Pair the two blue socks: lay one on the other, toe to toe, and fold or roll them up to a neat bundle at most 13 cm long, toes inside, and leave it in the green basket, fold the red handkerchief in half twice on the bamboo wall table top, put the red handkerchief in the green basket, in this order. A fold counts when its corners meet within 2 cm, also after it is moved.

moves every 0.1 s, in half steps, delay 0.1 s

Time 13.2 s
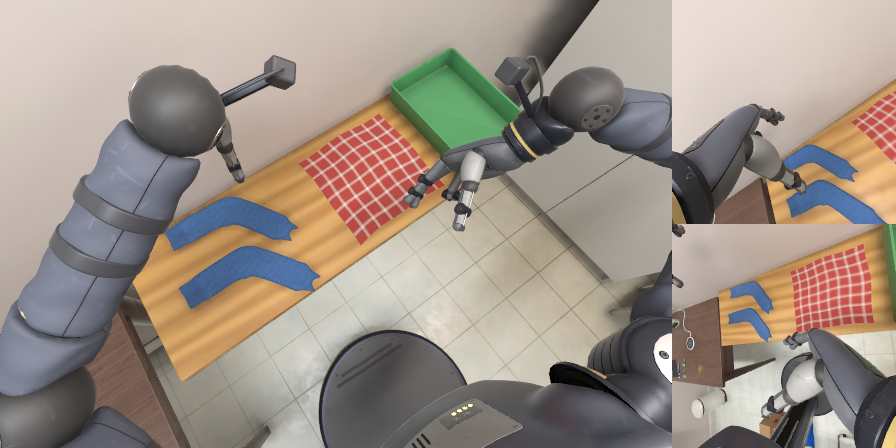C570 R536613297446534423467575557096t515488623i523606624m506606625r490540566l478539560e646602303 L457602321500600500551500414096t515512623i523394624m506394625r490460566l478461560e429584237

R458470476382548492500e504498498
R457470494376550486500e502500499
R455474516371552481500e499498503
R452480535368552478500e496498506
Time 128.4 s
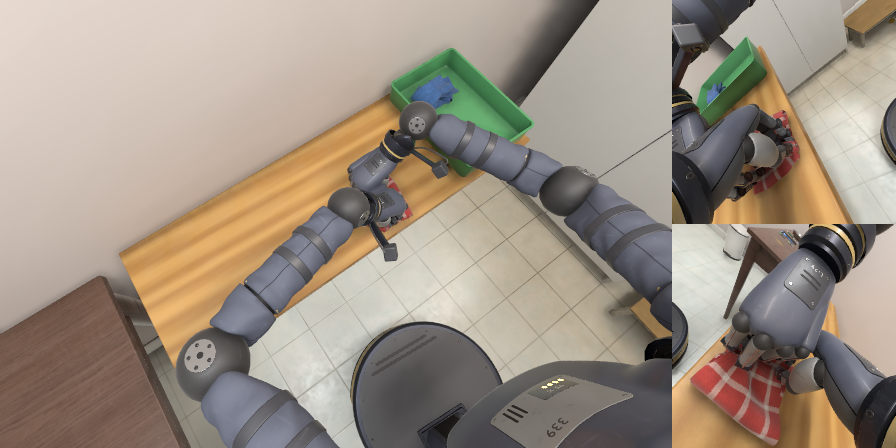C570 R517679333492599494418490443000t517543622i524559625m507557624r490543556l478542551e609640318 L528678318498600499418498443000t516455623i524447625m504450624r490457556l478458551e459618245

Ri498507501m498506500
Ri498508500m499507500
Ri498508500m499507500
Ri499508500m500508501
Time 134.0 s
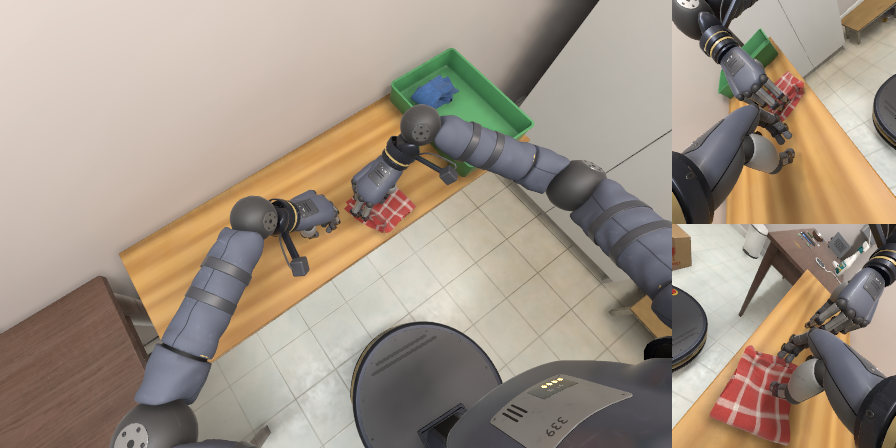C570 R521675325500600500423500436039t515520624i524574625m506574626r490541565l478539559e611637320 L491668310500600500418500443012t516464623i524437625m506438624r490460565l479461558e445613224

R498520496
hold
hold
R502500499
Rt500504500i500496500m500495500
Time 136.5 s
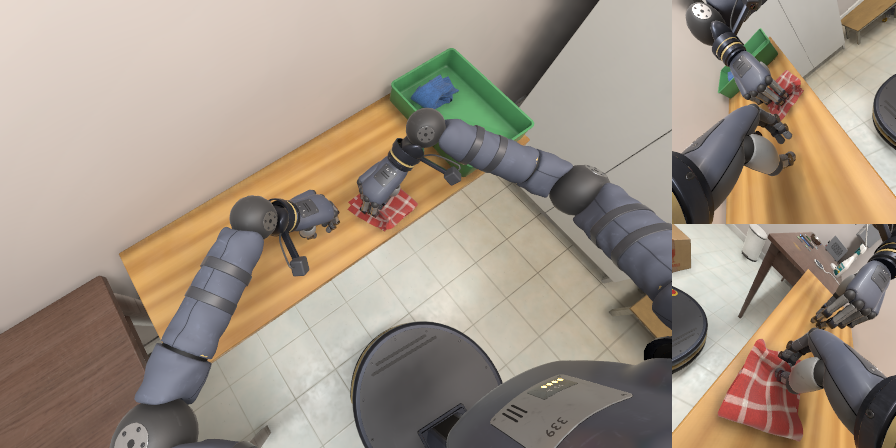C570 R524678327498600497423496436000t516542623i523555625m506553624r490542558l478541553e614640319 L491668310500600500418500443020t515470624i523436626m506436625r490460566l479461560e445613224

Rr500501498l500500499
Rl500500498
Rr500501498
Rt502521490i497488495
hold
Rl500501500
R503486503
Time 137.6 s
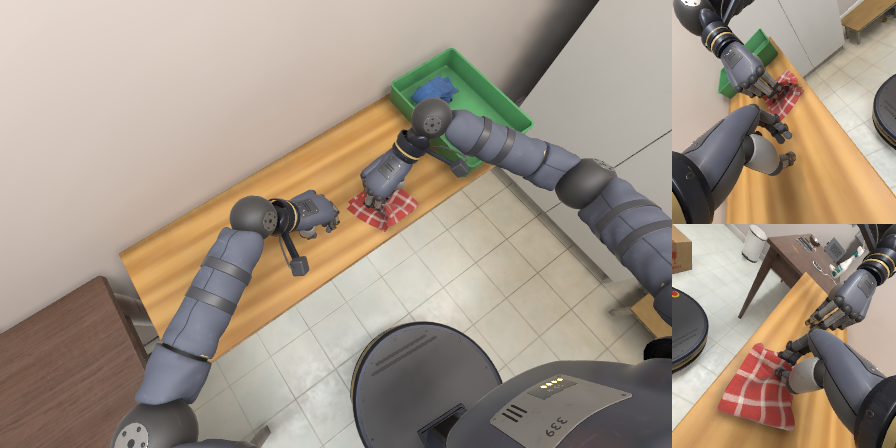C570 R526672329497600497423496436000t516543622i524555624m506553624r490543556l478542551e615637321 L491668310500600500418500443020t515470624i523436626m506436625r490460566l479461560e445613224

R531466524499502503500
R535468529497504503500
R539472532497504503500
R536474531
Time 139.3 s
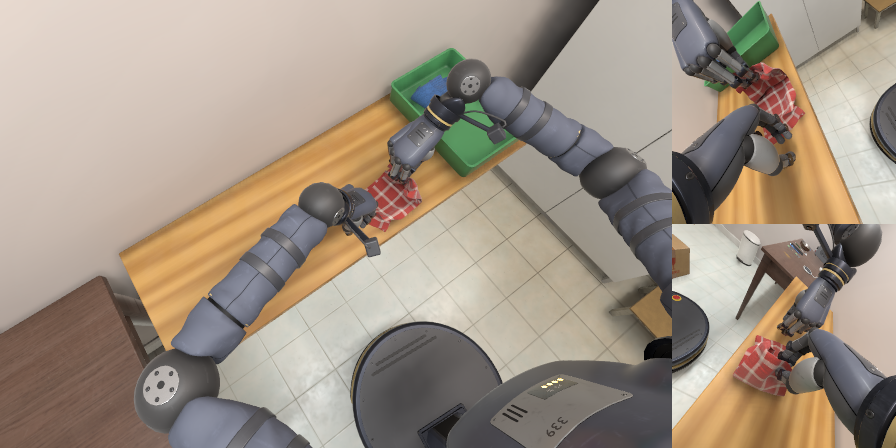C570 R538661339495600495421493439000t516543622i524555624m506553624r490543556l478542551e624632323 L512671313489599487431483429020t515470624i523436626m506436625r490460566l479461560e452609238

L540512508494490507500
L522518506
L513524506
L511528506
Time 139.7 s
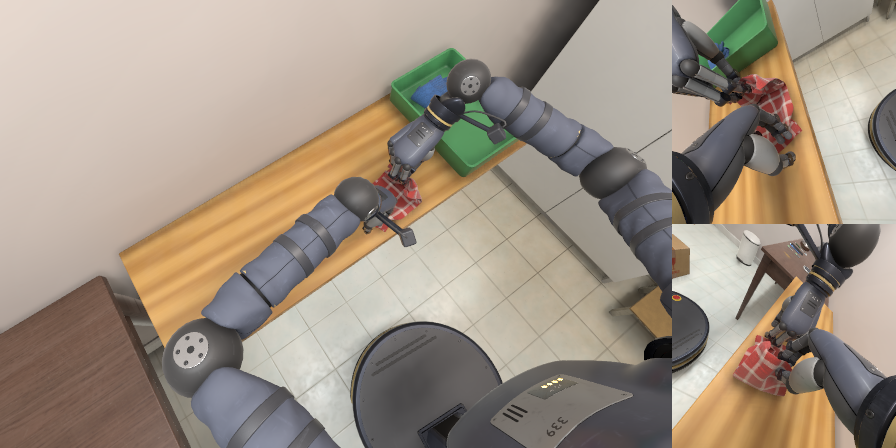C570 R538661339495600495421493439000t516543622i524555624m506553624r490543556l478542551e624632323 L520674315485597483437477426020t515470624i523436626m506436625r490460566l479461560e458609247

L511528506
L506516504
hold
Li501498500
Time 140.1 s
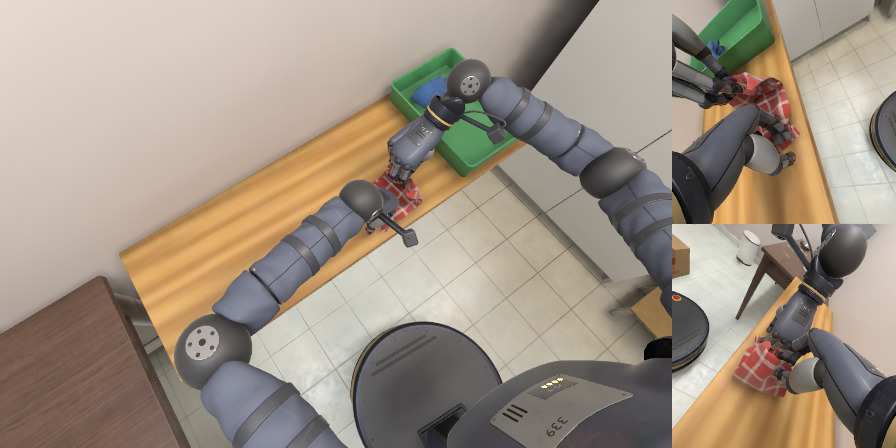C570 R538661339495600495421493439000t516543622i524555624m506553624r490543556l478542551e624632323 L522678316486597483437478426019t515470624i523437625m506436625r490460566l479461560e460612249

hold
L499502498i501498500
R503502501501500502500 L490502491500504500500i501498501
R506506504499502503500 L478502483500508500500i501497501m500499500
R506506504497502503500 L472502479498510501500e480492478
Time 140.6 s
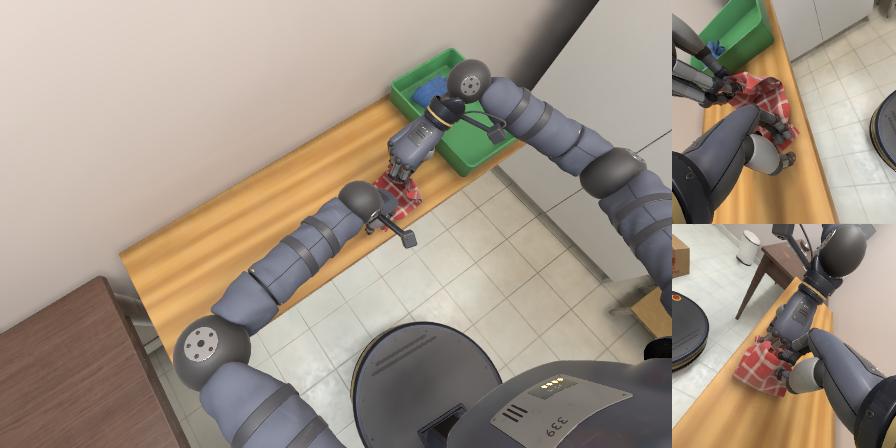C570 R538661339494600496421493439000t516543622i524555624m506553624r490543556l478542551e625632323 L521678315486598483436478426019t515471624i524436625m506436625r490460566l479461560e459612248

R506508504497502503500 L470504480498510501500i500498500
R507512506499502503500 L471504482498510501500
R507518506497502503500 L468504480500510500500
R507526508496502506500 L466504479500512500500
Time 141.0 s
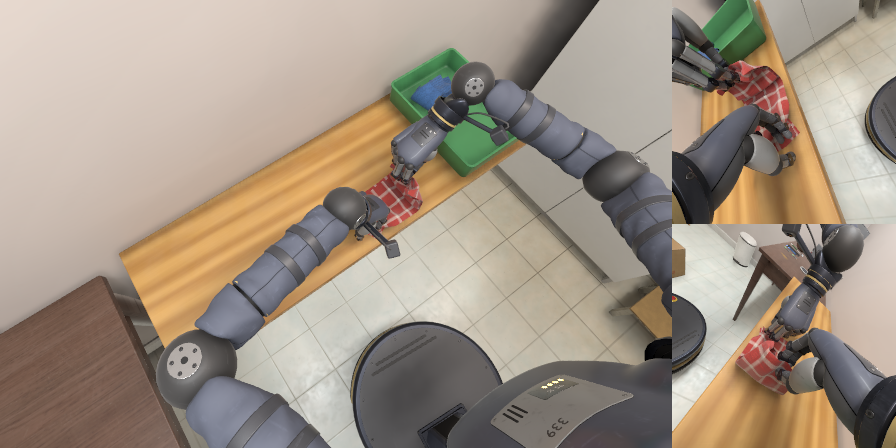C570 R539663340492599494420490440000t516543622i524555624m506553624r490543556l478542551e627633322 L516678311484598484431478432020t515471624i524435625m506435625r490460566l479461560e456611243

R510532509496502506500 L464504476498514501500i499500501
R512536508494504507500 L464504476499514503500
R511536511494504507500 L462504476499514503500
R510536509496502506500 L463504478498512501500
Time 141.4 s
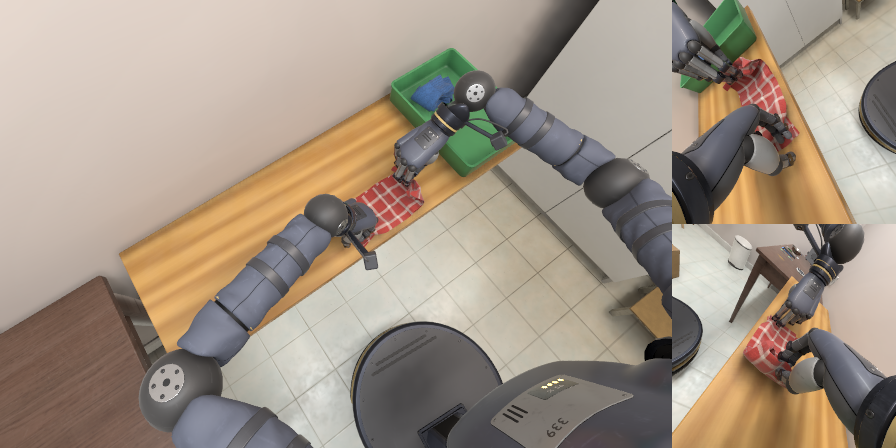C570 R541670341487599490420484442000t516543622i524555624m506553624r490543556l478542551e629637320 L508678307483598486424478438020t515471624i523436626m506435625r490460566l479461560e451611237

R507532508498502505500 L468504480500510500500
R506520504 L480504487500506500500
R503506503499500503500 Li501499500
hold
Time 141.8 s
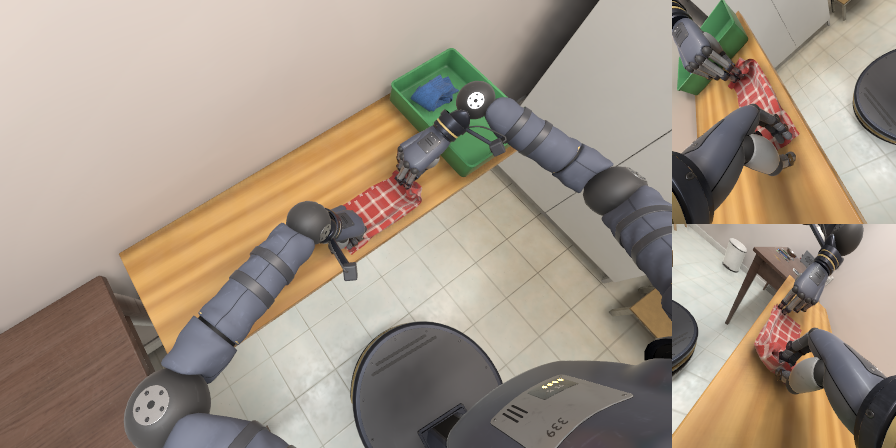C570 R543676343483598488420480444000t516543622i524555624m506553624r490543556l478542551e631640318 L503678303482598488420478444020t515471624i523436626m506435625r490460566l479461560e449611232

R500500500500500500500 L497504499
hold
Li500498500
Rt501515493i498492497m499494496r500500501l501499501
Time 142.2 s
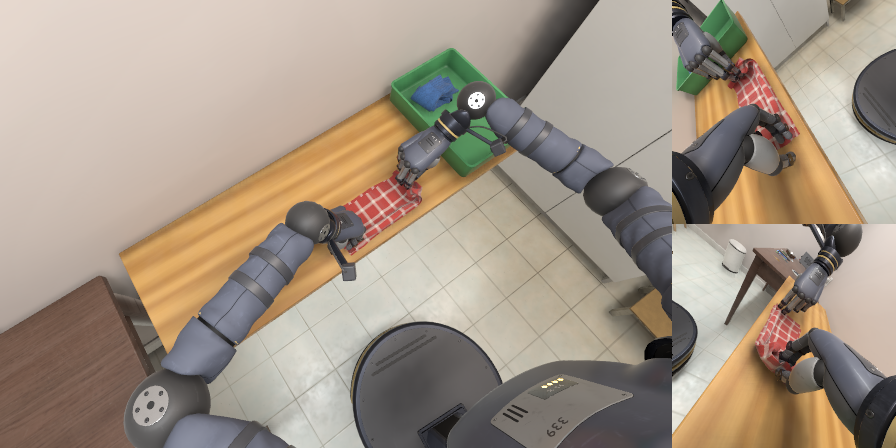C570 R543676343483598488420479444000t516543622i524555624m506553624r490543556l478542551e631640318 L502678303482598488420478444020t515471624i524436625m506435625r490460566l479461560e449612232

Rt500500499i499502499m500504499r500500504l501498505
Rt499486502i500511501m500513501r500499506l501498507
Rt499483503i500512501m501514502r500498508l500499503 Lm500501500
Rt499484502i501510501m500511502l500500502
Rt500493501m500504501r500498503l500500502
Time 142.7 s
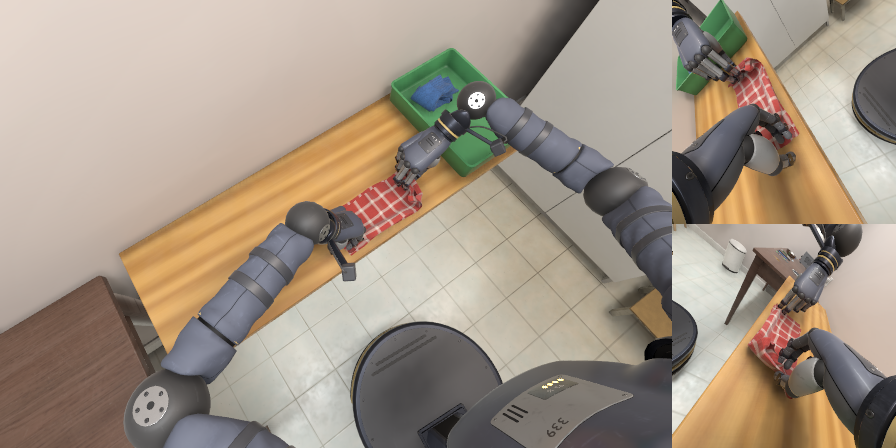C570 R543676343483598488420479444017t515532624i523564625m506564625r490542562l478540557e631640318 L502678303482598487420478444020t515471624i524436625m506435625r490460566l479461560e449612232

Rt500498500i500501500r500499501l500500502 Li501498501
Rr500500501
R509500507497500503500t500501500
R522502517494500507500l501499501
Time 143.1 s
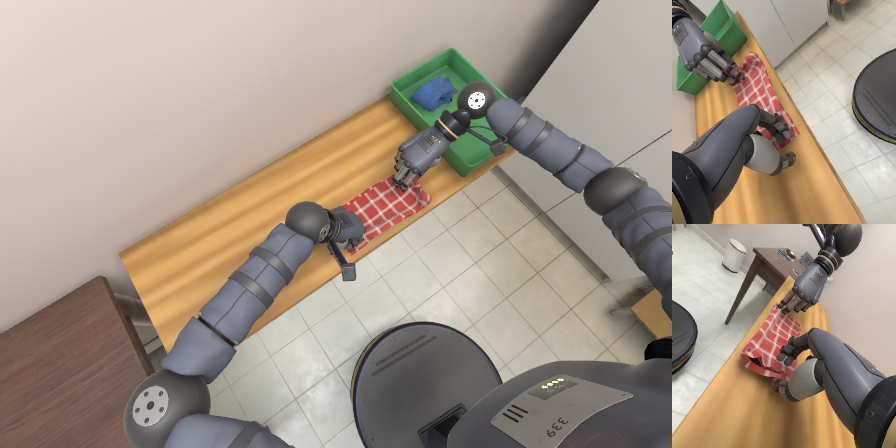C570 R543676343483598488420479444027t515526624i524568625m506568626r490540566l478540559e631640318 L502678303482598487420478444019t515471624i524436625m506436625r490460566l479461560e449612232

R528502521493500509500 Li500498501
R528498521494500511500 L497502499
R519484520498500501500 L496484502e500484504
R509468516508500488500 L495464509
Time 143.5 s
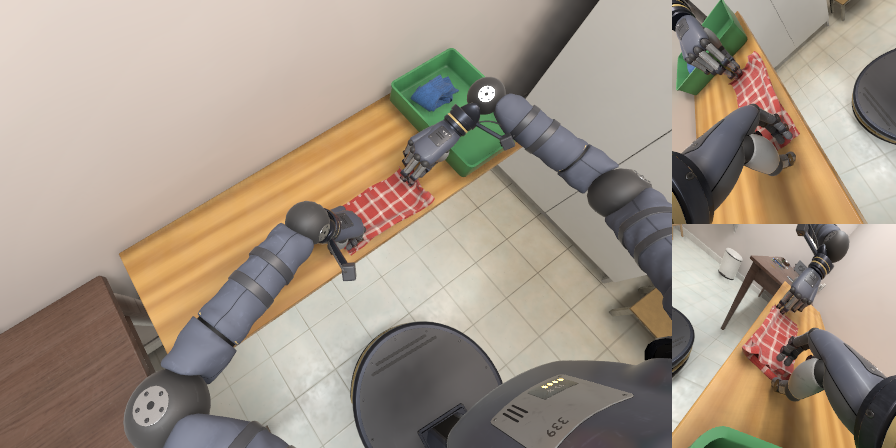C570 R548676347476596484422471445027t515526625i524568625m506568626r490540566l479539560e633641317 L502678303482598487420478444019t515471624i524436626m506436625r490460566l479461560e449611232

R498458512512500482500e498462522 L489466532506500504500i500500499
R497460508512500482500 L483482554512500508500i500501499
R499474507508500488500 L478496569514500507500
R499490503 L477500572514500507500i500501500
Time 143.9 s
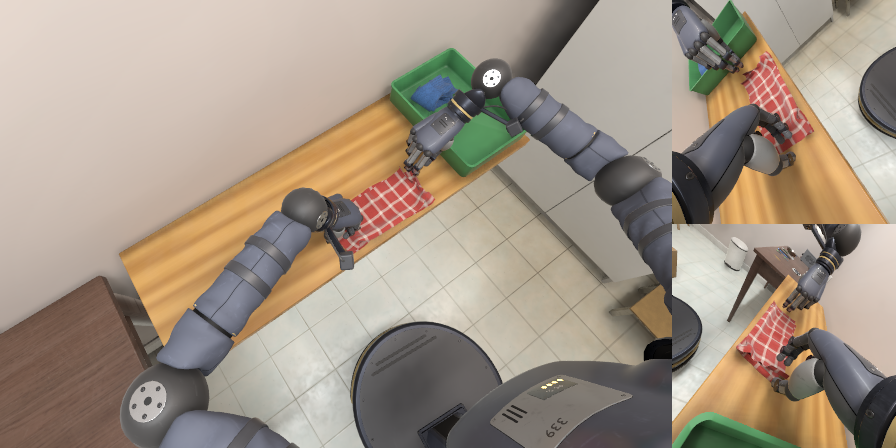C570 R549668350486599491419484444027t515526625i524568625m506568626r490540566l479539560e633634321 L500672310479597491421478443020t515471624i524435625m506436625r490460566l479461560e450608235

L481502564514500507500
L483500554512500508500
L489500532509500505500
Le502492504
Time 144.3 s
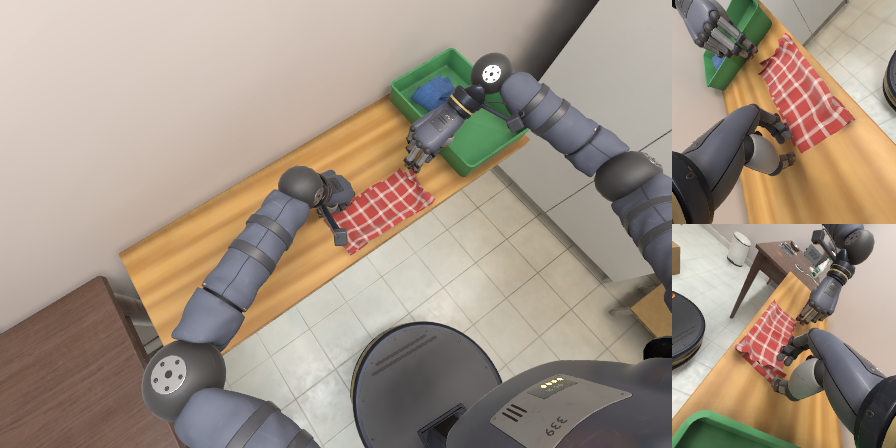C570 R549667351489599492419486443027t515526625i524568625m506568626r490540566l479539560e632633322 L495673325474597500422479441020t515471624i524436625m506436625r490460566l479461560e454609242

hold
hold
R478514498507500491500t500502500i500498500m500497500 L492512501
R456530498514500481500t500504499m500498499r500500499 L486526502
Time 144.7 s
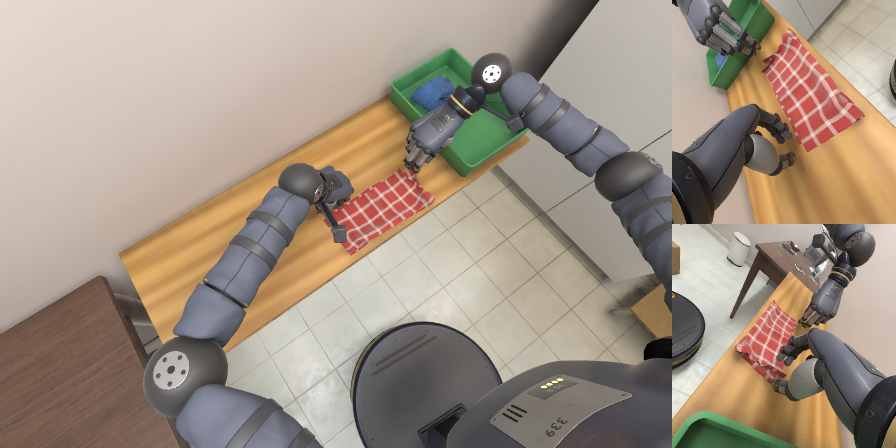C570 R549667351488599492419486443027t515526625i524568625m506568626r490540566l479539560e632633322 L495673326473596502422479441020t515471624i524436625m506436625r490460566l479461560e454608242

R458534498512500482500t501511497i500495499m500495498r500500498l500500498 L487530501
R473532498508500488500t500503499i500499499m500498499r500500499l500501500 L494526500
R489532500t500506499i500497499m500496499r500500498l500500499 L502514499
R498532501504500498500t501509498i499496499m500495499r500500497l500500497
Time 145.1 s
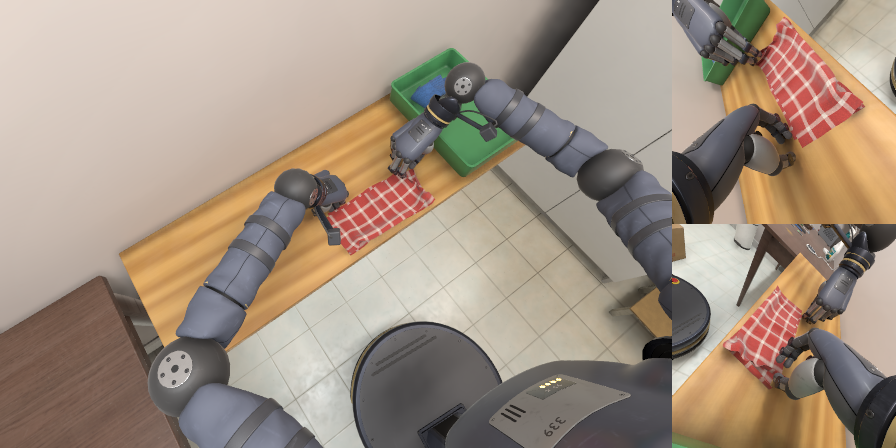C570 R542674350500600500418500443015t516534623i524564625m506564624r490540565l479539558e624633323 L492678326473596502422480441019t515471624i524437625m506436625r490460566l479461560e455611242

R500520500i499495499l501500497 Li500498501
R499506498t499492502i500503501m500504502r500500502l500500502 Li500497501
Rr500500502l500500503 Li500496501
Rr500500502l500500502
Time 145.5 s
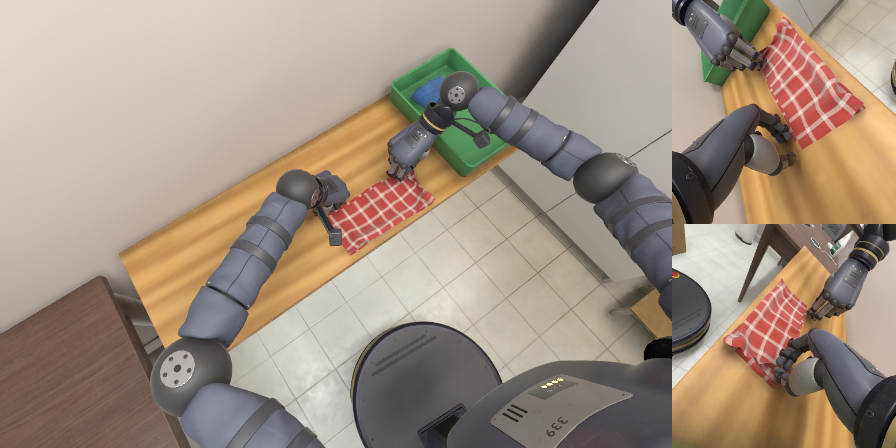C570 R541678350501600501418502443006t516539622i523561624m506560624r490540563l479539557e623634322 L493678326473596503422480441018t515471624i523438625m506436625r490460566l479461560e455611242

Rt500502501i501498501m500496500r500500502l500500501 L499502498i501496501
R501502502 L503496497i501495501
Ri500495500m500495500 L508492493
R500502500t500503499i499498499m500499499 L508500493i501497501
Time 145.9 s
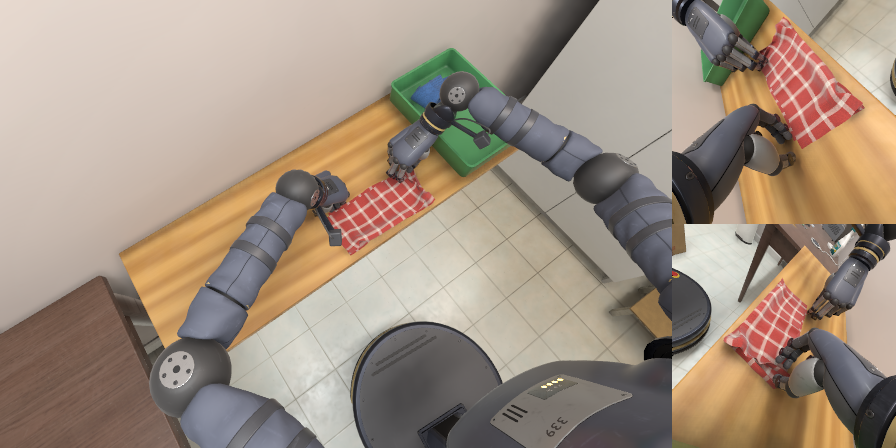C570 R542678351501600501418502443014t515533625i524563626m506561625r490540566l479539559e623635322 L493678326473596502422480441020t515471624i524436625m506436625r490460566l479461560e454611242

Rt501510497i499495498m500496498r500500498l500500499 L503510497i500501500
Rt500503500i500499500m500499500r500500499l501500500 L501512497i500502500
Rt500506498i500497499m500497499r500500498l501500499 Li500501500
Rt501510496i499495498m500495498r500500497l501500497
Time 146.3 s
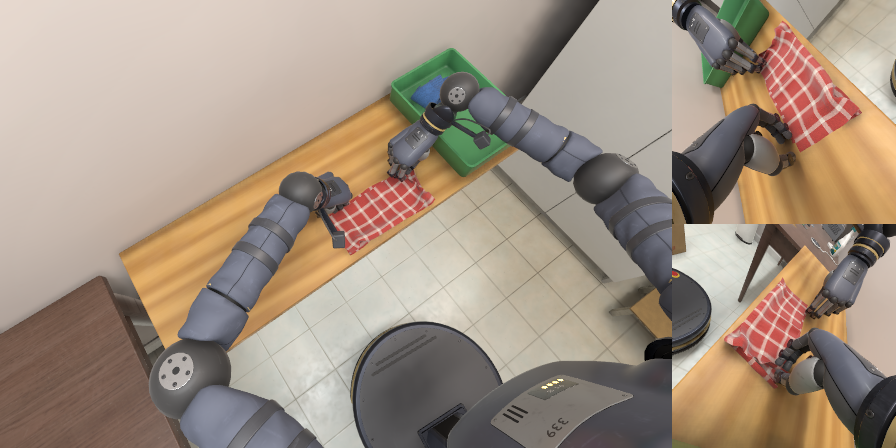C570 R542679350501600502418502443003t516540623i523558624m506557624r490540565l479539559e623635322 L494678325473596503422480441019t515471624i524436625m506436625r490460566l479461560e454611242

Rt500495501i500500501m500501501r500500501l500500501
hold
Rt499491503m500503502l500500502
Rt499499501i501498500m500499500 Li500498501
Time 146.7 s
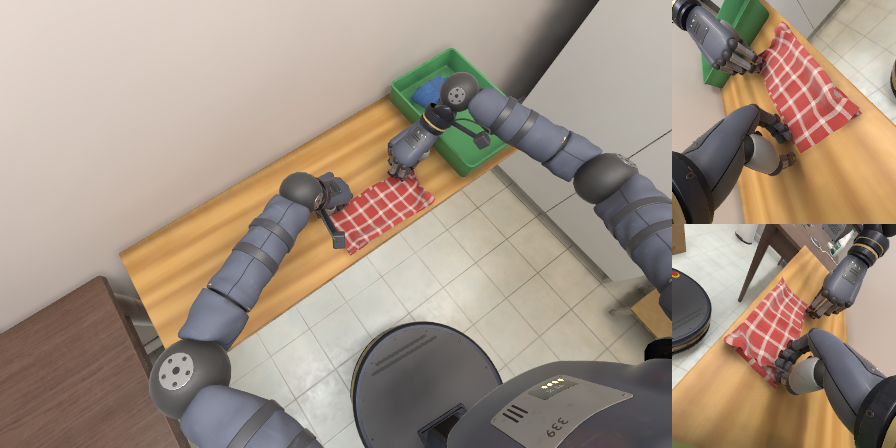C570 R542679351501600501418502443005t516538624i523558625m506557625r490540565l479539559e623635322 L495678325473596503422480441019t515471624i523437625m506436625r490460566l479461560e454612242

Rt500505500i500495500m500495500 Li501497501
Rt500507500i500495500
Rt500506500i500494500m500495500
Rt500506500i500494500m500495500 Li501496501
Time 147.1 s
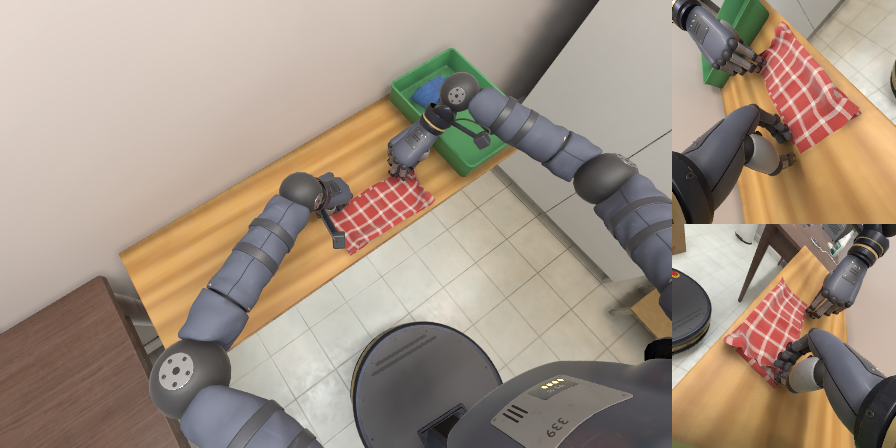C570 R542679350501600501418502443000t515539625i524554626m506554625r490540566l479539560e623635322 L494678325473596503422480441019t515471624i523437625m506436625r490460566l479461560e454612241

Rt500506500i500493499m500494500
Ri499495498m500496499
Rt501514495i498492497m499492496r500500499l500500499
Rt503526490i496488495m498487493r500500497l500500497 Li501496501
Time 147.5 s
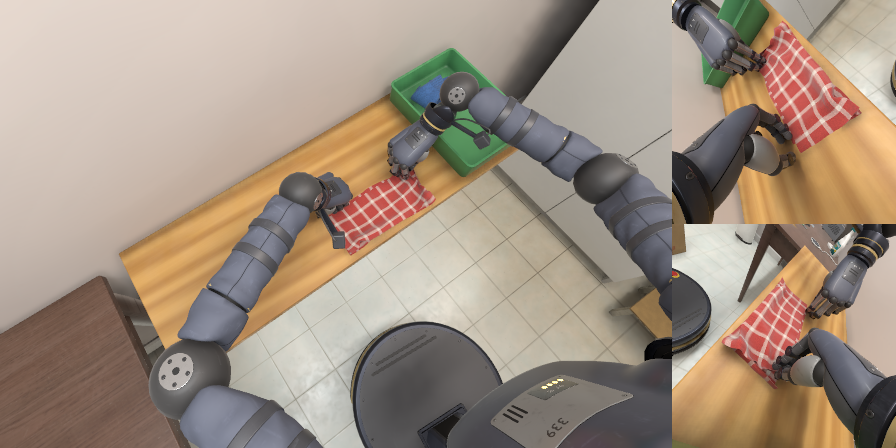C570 R542678350501600502418502443000t514540626i525550625m507552627r490540566l479539560e623635322 L494678325473596503422480441019t515471624i524437625m506436625r490460566l479461560e454612241

Rt504534484i494484493m498483490
Rr500500497l501500497 Li501495501
Rt504530486r500500497
Rl501501498
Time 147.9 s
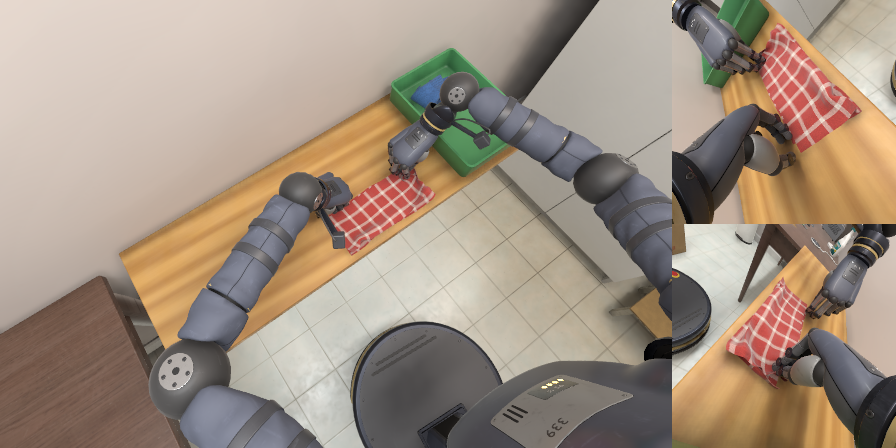C570 R542679351501600502418502443000t515546625i525548625m505550626r491540563l479539557e623635322 L494678325473596503422480441019t515471624i524437625m506436625r490460566l479461560e454612241

Rr500500497l500500498
Rl500500498 L497508499
Rr499500497l500500498 Li500495501
Rt503530486r499501498l500501498
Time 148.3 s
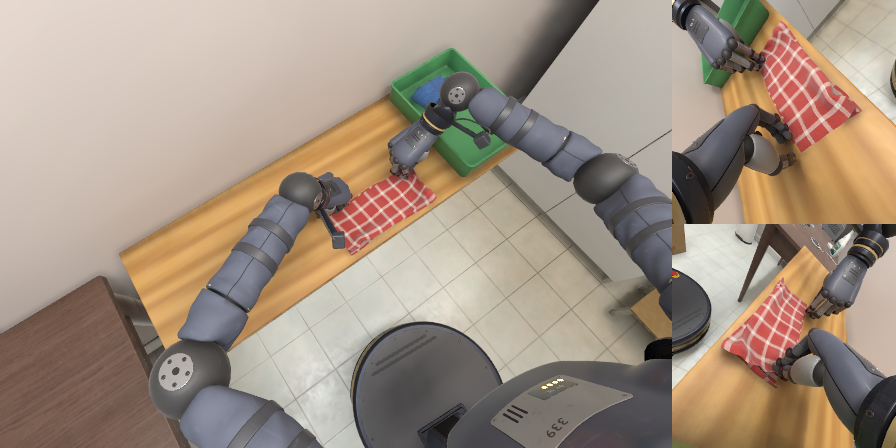C570 R542678350501600502418502443000t515546625i525548625m506550626r491540559l479539554e623635322 L494678325473596503422480441019t515471624i524436625m506436625r490460566l479461560e454612241

hold
Rr500501499l500501499
Rm498484491r500501499l500501499 Li501495502
L497506499
Rr500501499l500501499 L497498499
Rr500501499 L498494501
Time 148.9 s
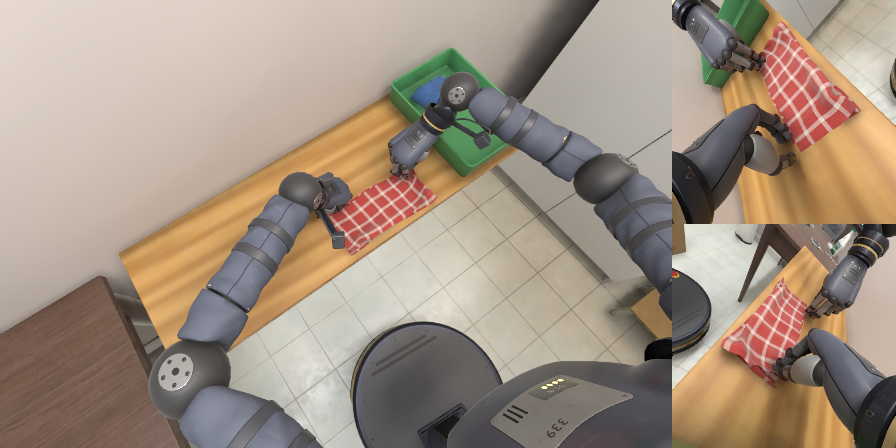C570 R542678350501600502418502443000t516545625i525548625m507550626r490541557l478541551e623635322 L494678325473596503422480441020t515471624i523436626m506436625r490460566l479461560e454611241

Rr500502499 L497494503
L498498505
L497506503i500503499
L498510501i500504499
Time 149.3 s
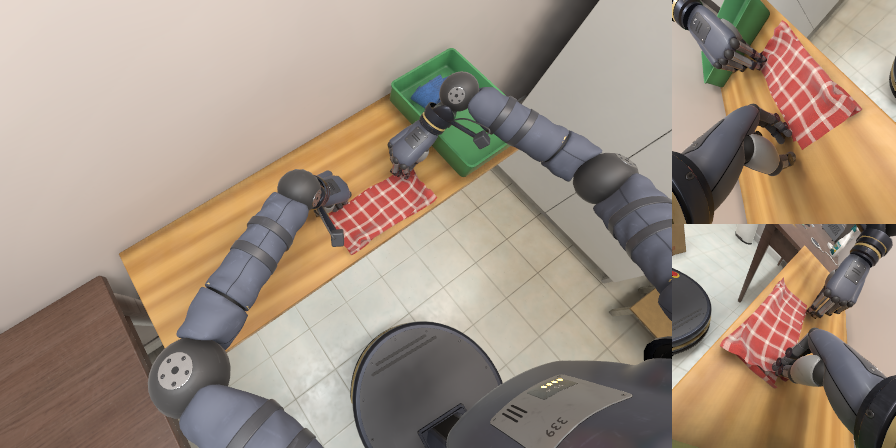C570 R542678351501600501418502443000t516545625i525548625m507550626r490543556l478542551e623635322 L494677326473596502422479441022t515471624i524431627m506436625r490460566l479461560e454611242

L500510500i500504499
L499510498
hold
hold
R505502502 Li500499500
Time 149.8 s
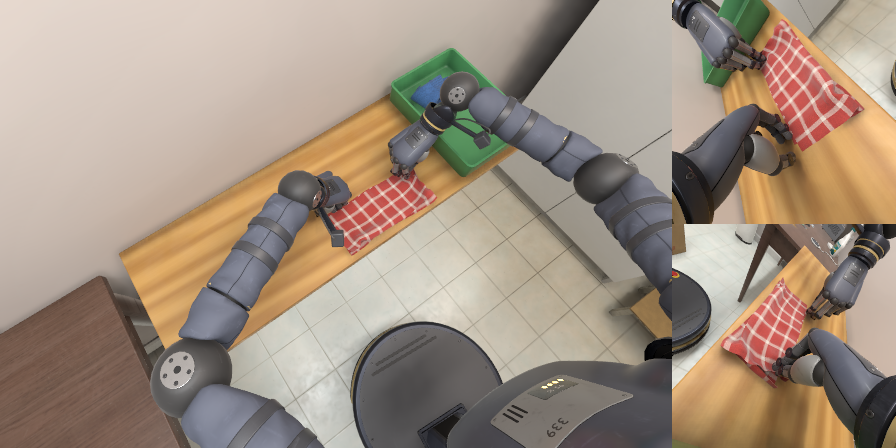C570 R542678351501600501418502443000t516545625i525548625m507550626r490543556l478542551e623635322 L494678326473596503422480441019t515471624i524437625m506436625r490460566l479461560e454612242

R511502506
R515502509
R514502507 Li500499500
Li500498500
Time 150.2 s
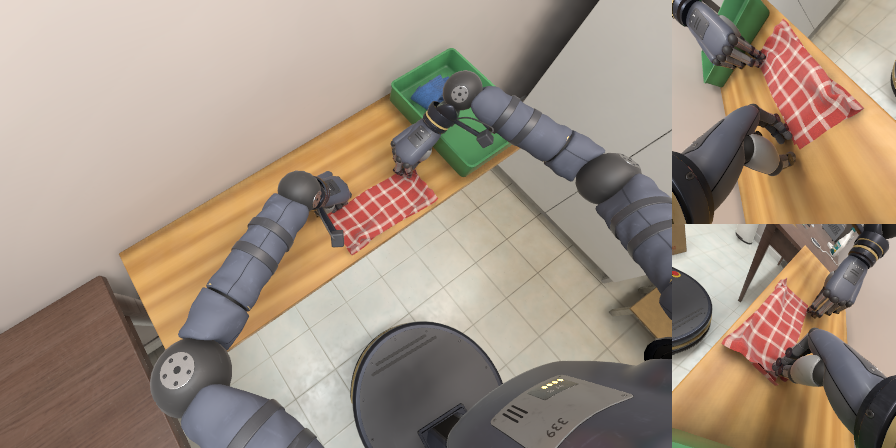C570 R544679352501600501418502443000t516545625i525548625m507550626r490543556l478542551e624635322 L494678326473596503422480441019t515471624i524437625m506436625r490460566l479461560e454612242

R503502501499500498500
R501502502 Li500498501
hold
hold
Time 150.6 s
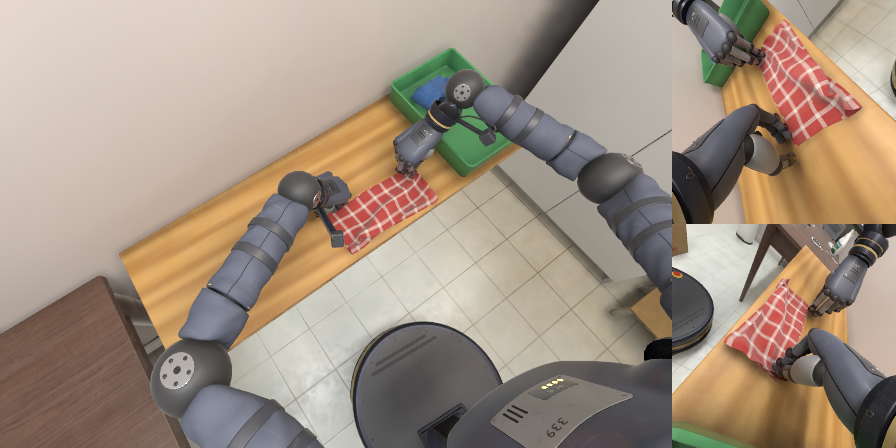C570 R545679352502600501418502443000t516545625i525548625m507550626r490543556l478542551e625634322 L494678326473596503422480441019t515471624i523436625m506436625r490460566l479461560e454612242

R501492502
R502480504
R504466509499500503500
R506458515 L497504499i501497501
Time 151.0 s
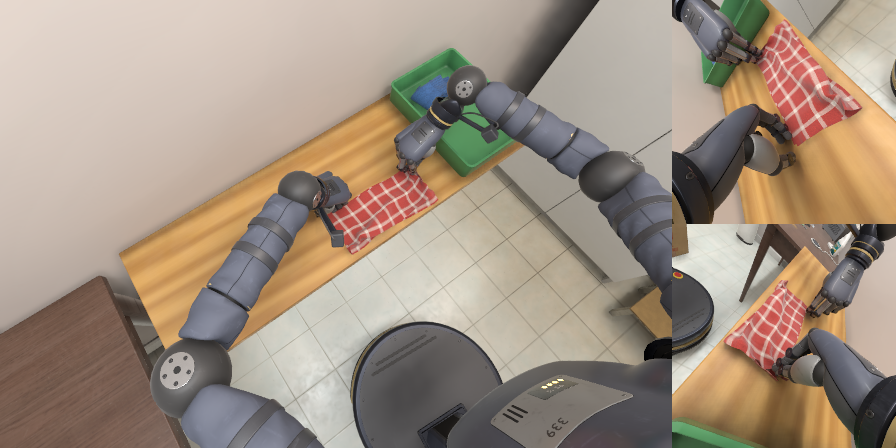C570 R545676352501600501418502443000t516545625i524547625m507550626r490543556l478542551e625634323 L494678326473596503422480441019t515471624i523437625m506436625r490460566l479461560e454612242

R508458519 L497486499
R506464519498500501500 L500468500499500498500
R503478512 L505462502499502492500i500501500
L508466503498502484500
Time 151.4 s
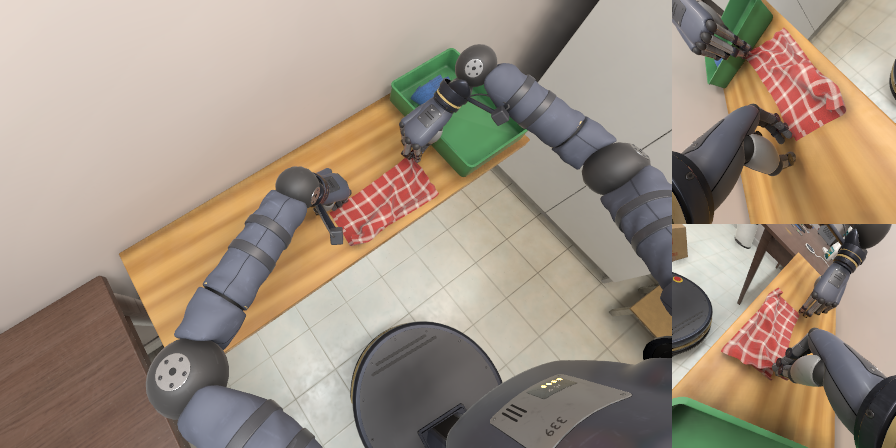C570 R547667356500600500418500443000t516545625i524547625m507550626r490543556l478542551e625630324 L494674326475597502421481441021t515471624i524434626m506436625r490460566l479461560e454610241

L510474504498502475500
L513480506498502473500e500510496
L511484506497502476500e503506501
L510486504498502479500
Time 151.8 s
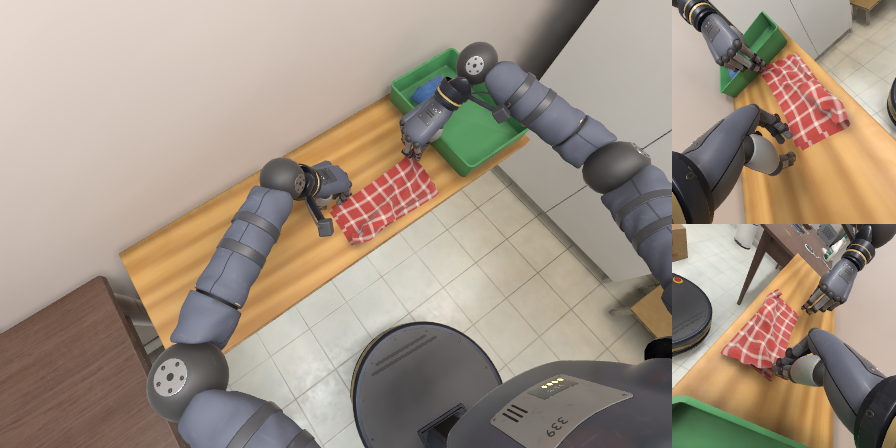C570 R547667356500600500418500443000t516545625i524547625m507550626r490543556l478542551e624629324 L497668327492600501418494443020t515471624i524436626m506436625r490460566l479461560e454611241

L507492501499500487500
hold
hold
hold
hold
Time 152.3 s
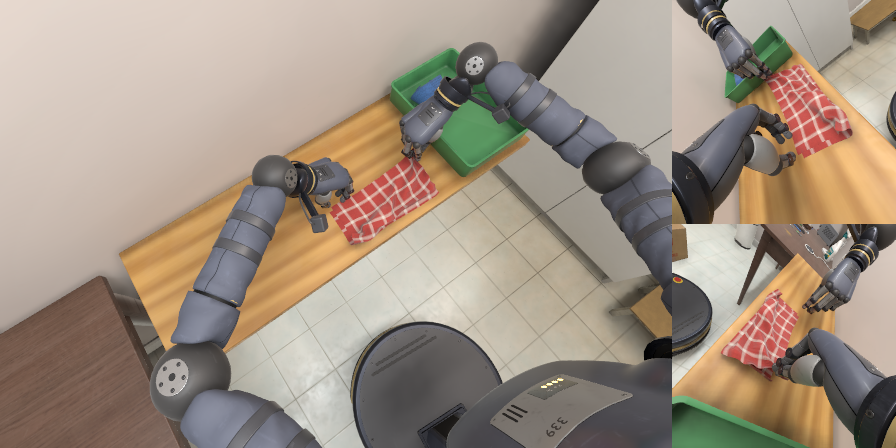C570 R547667356500600500418500443000t516545625i524547625m507550626r490543556l478542551e624629324 L498667327500600500418500443020t515471624i524436626m506436625r490460566l479461560e454613241

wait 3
L500500500
hold
R499504498 L500502500501500502500
R499516492 L497508503501500513500
R497530486 L496514506502498521500
R496536484 L494518507502498527500
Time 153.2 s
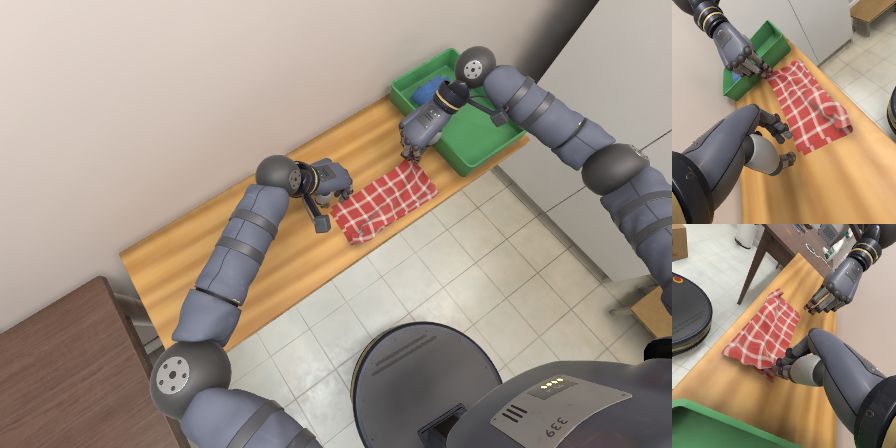C570 R546670355500600500418500443000t516545625i524547625m507550626r490543556l478542551e625630324 L498668328494600501418495443020t515471624i524436626m506436625r490460566l479461560e454612241

R497532486 L494520507503498529500
R499520492 L496520506503498523500
L497520503502500516500
L498524501499500509500
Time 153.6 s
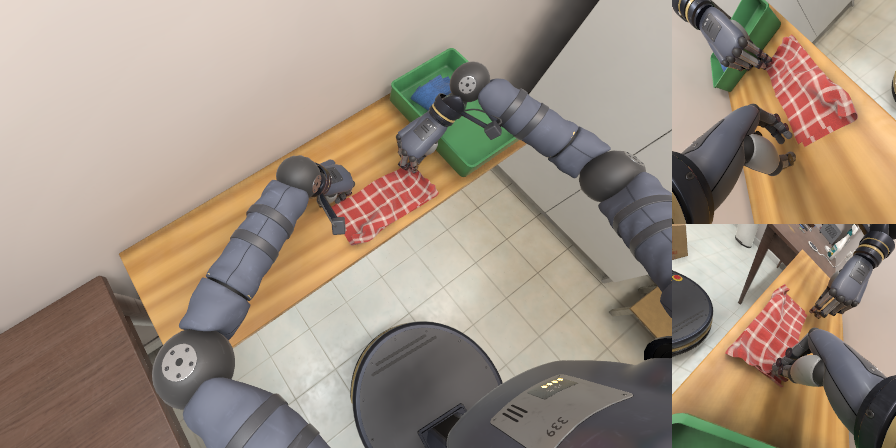C570 R546675353500600500418500443000t516545625i524547625m507550626r490543556l478542551e625633323 L496673329476597502421482441020t515471624i524436626m506436625r490460566l479461560e456609244

L500524500
L499516498
hold
hold
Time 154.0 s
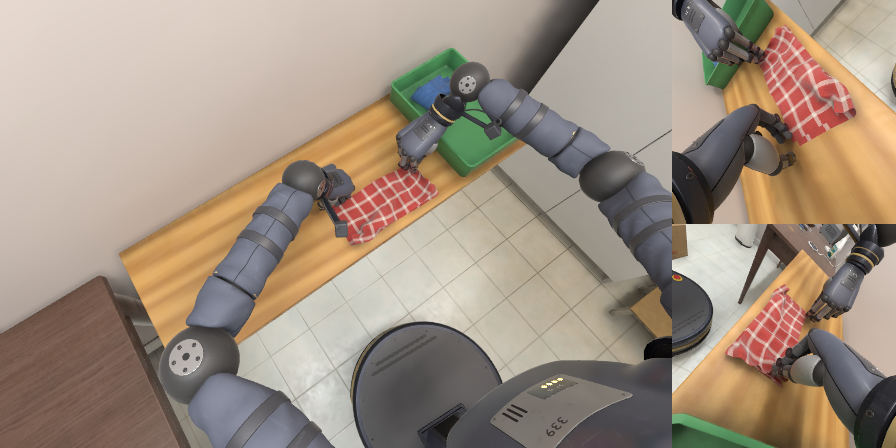C570 R546675353500600500418500443000t516545625i524547625m507550626r490543556l478542551e625633322 L496677329473596502422479441020t515471624i524436626m506436625r490460566l479461560e457611245

hold
L499506498
L498512496
L495510493
L489504489
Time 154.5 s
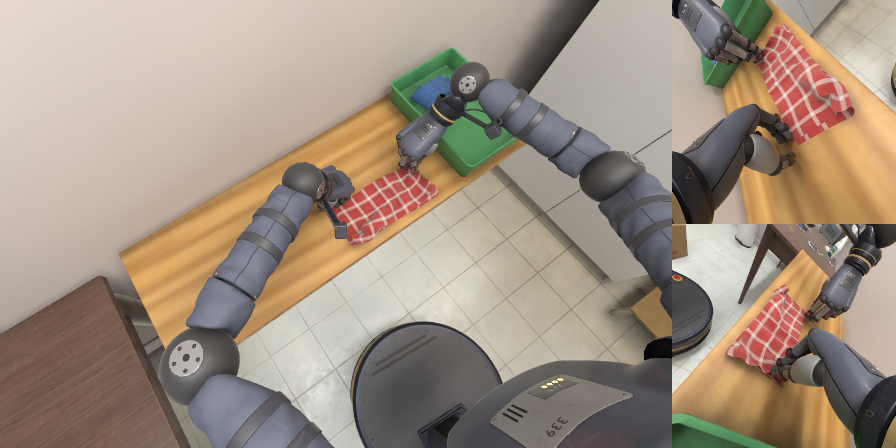C570 R546675353500600500418500443000t516545625i524547625m507550626r490543556l478542551e625633322 L495678329473596502422479441020t515471624i524436626m506436625r490460566l479461560e457611245

L489498489
L493490492
L497476497
L499466498e495478498
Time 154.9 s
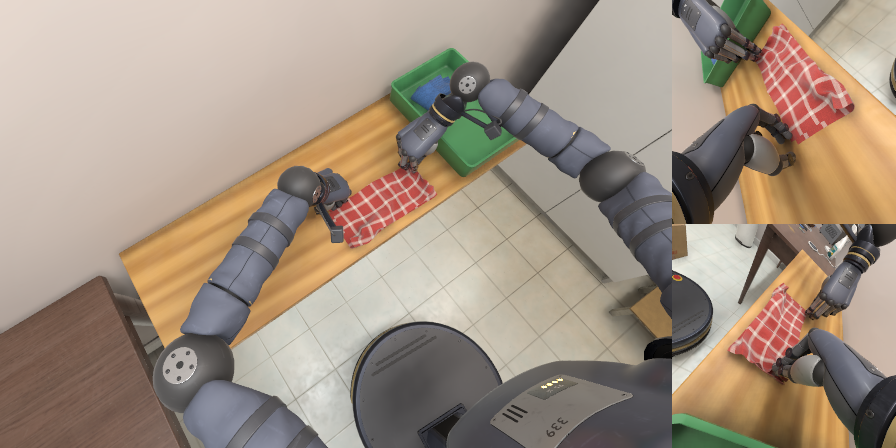C570 R546675353500600500418500443000t516545625i524547625m507550626r490543556l478542551e625633322 L494677327473596502422479441020t515471624i524436626m506436625r490460566l479461560e455611243

L500476500
L500492500
hold
hold
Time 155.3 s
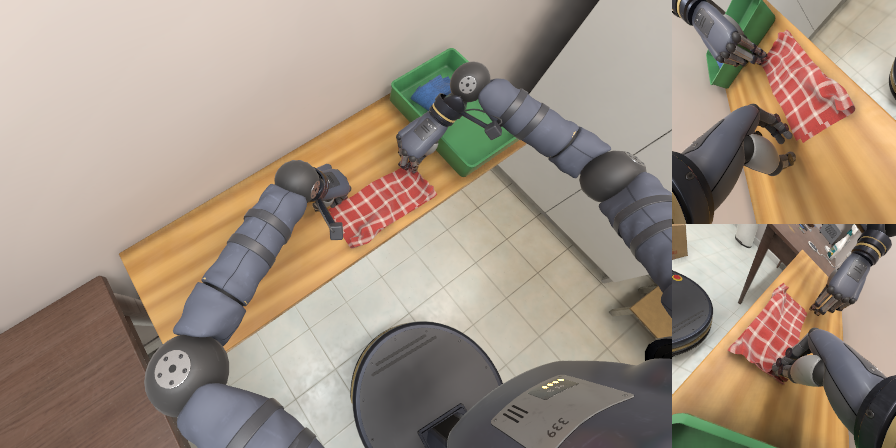C570 R546675353500600500418500443000t516545625i524547625m507550626r490543556l478542551e625633322 L493672327473596502422479441020t515471624i524436626m506436625r490460566l479461560e454608243

R497508499 L507512506
R497518497 L513522510
R497524499 L512526508
R497522499 L504522505
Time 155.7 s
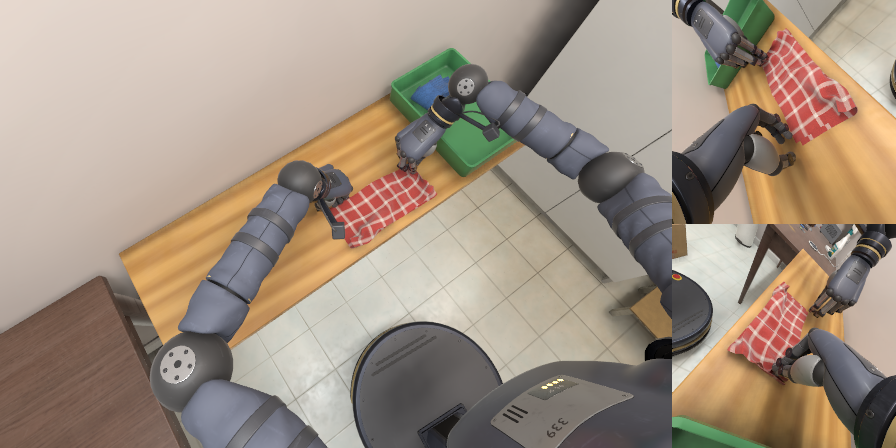C570 R545677353500600500418500443000t516545625i524547625m507550626r490543556l478542551e625634322 L495675328473596502422479441020t515471624i524436626m506436625r490460566l479461560e456610244

R497512499 L499514498
L494508496
L491506495
L488506492
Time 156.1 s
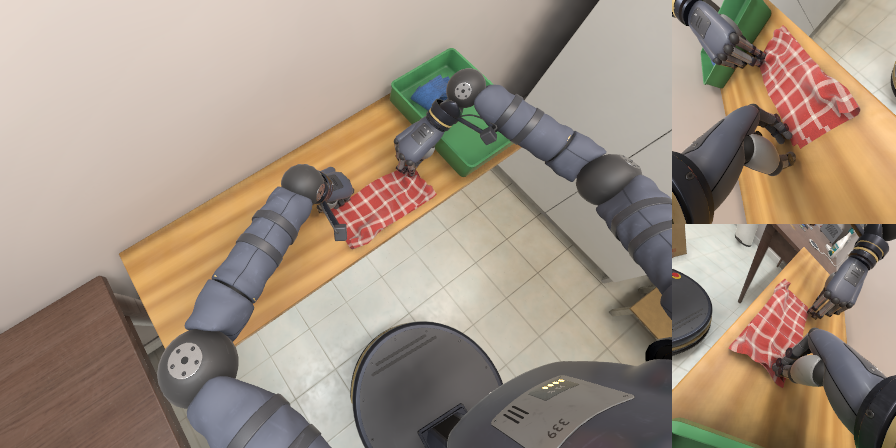C570 R545679353500600500418500443000t516545625i524547625m507550626r490543556l478542551e624635322 L495678328473596502422480441019t515471624i524436625m506436625r490460566l479461560e456611244

L487506490
L488504492i500499500
L491506495
hold
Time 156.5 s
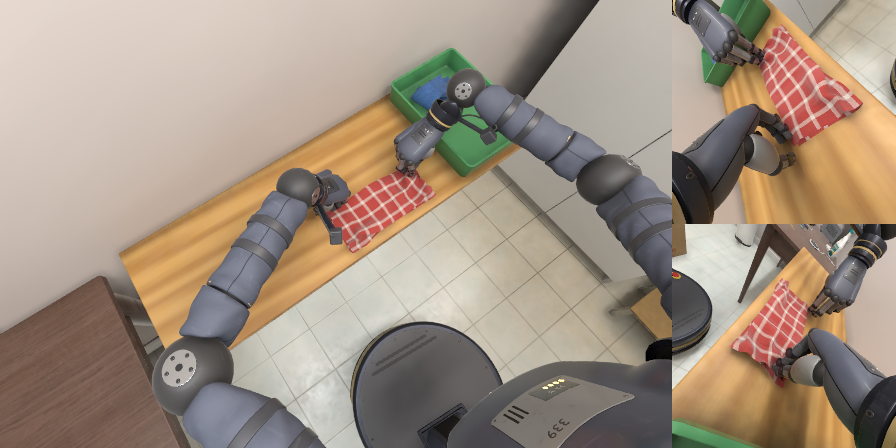C570 R545679353500600500418500443000t516545625i524547625m507550626r490543556l478542551e624635322 L493678327474596502422480441020t515471624i524436625m506436625r490460566l479461560e455611242

hold
R500498500t502526488i496490496m498488493r500500501l500500501 L497484499t500508500i500491500m500491500
R500490500t501507496i499502500m500502498r500499502l501498502 L500464500i500489500
R500488500t500488500i500519502m500516500r500498505l501497507 L516458508500500496500i500493500
